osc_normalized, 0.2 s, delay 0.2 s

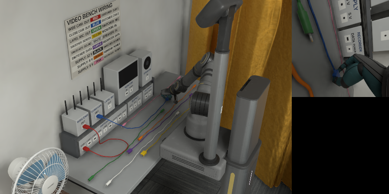R 450 -382 14, 13 -50 -85, 99 12 8, 7, tips 12 23 104, 14 50 105, 5 37 55. Base. Camera -454 1285 1174, 46 -72 -52, -84 -54 0

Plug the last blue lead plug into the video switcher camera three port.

[0.026, 0.064, 0.150, 0.006, 0.003, 0.060, 1.00, -0.006, -0.018, 0.006, -0.006, 0.019, 0.009, 0.000, 0.007, -0.003, 0.000, 0.000, 0.000]
